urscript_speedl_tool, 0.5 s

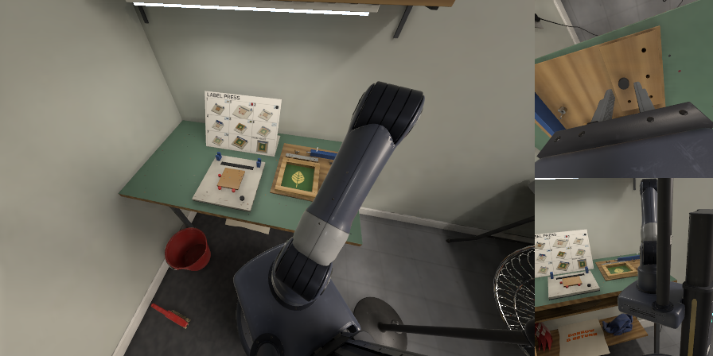R 341 664 487, 0 100 1, -21 1 -98, 38. Base. Camera 729, 0 79 62, 100 0 0

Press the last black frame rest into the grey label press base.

speedl(in_tool([0.001, 0.000, 0.034, 0.00, 0.00, 0.00]), a=5)
rq_move(168)
set_base([0.000, 0.000, 0.000])
